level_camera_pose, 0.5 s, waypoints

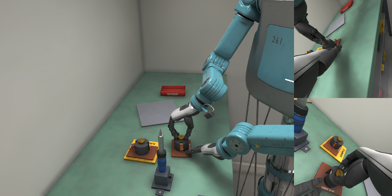R 93 521 732, -1 100 0, -94 -1 35, 21, tips 16 27 125, 21 63 125, 4 62 125. L 183 591 614, 0 100 -2, 59 -2 -81, 30, tips 56 -104 74, 27 -143 97, 5 -154 101. Base. Camera 587, -3 44 90, 100 7 0
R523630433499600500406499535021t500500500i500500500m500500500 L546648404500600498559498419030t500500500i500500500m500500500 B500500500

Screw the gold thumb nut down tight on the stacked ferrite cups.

R524630433500600500431500427026t499498499i500503500m500505500 L547650403505600493559491420015i500500501m499517515
